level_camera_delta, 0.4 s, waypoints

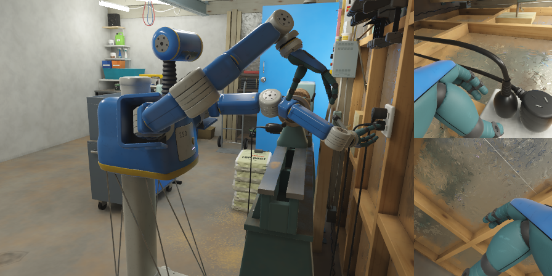R 297 88 863, 0 100 0, 93 0 -38, 96, tips 15 -12 123, 21 106 124, 4 106 125. L 678 250 1173, 91 -39 13, -22 -74 -63, 53, tips 15 -13 125, 21 -80 125, 4 -81 125. Base. Camera 1373, 0 24 97, 100 -1 0

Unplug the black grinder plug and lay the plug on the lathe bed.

L523478522500500500501t500500500i500500500m500500500 B500500500
